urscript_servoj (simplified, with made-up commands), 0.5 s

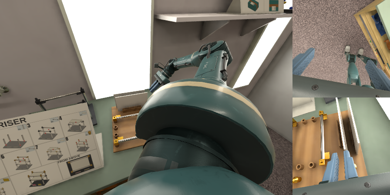R joints 42 100 -81 60 -15 70 -109, 305 -644 150, 49 48 -72, 69 -73 -2, 13. L joints 120 68 -107 107 -76 97 -142, 415 339 300, 0 0 -100, 0 -100 0, 110. Torso joints 481. Base. Head -64 38. Camera 67 -77 571, 34 -71 -62, -90 -44 0
right: servoj([0.7309, 1.7447, -1.4117, 1.0517, -0.2532, 1.2297, -1.9091])
right: rq_move(226)
left: servoj([2.0871, 1.1843, -1.8676, 1.8683, -1.3343, 1.6909, -2.4714])
left: rq_move(0)
set_torso([0.481])
set_base([0.000, 0.000, 0.0000])
set_head([-1.1173, 0.6690])

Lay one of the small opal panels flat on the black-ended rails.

right: servoj([0.7031, 1.6388, -1.5234, 0.9163, -0.1082, 1.2051, -2.0407])
set_base([0.000, 0.000, -0.0001])
